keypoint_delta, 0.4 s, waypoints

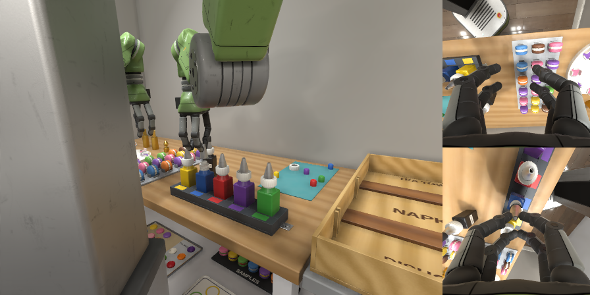R -75 152 619, 0 100 0, -33 0 -94, 9, tips 18 -13 147, 18 12 146, -18 8 147, -18 -3 146. L -274 124 743, 0 100 0, -70 0 72, 52, tips 19 34 146, 18 -34 146, -18 -34 146, -18 34 146. Base. Camera 1170, -1 25 97, 100 4 0

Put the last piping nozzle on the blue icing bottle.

R499518500497500492503500509t500506498i500491496m500491496r500509496 L500500500497500503503500496t500501500i500500500m500500500r500501500 B500500500
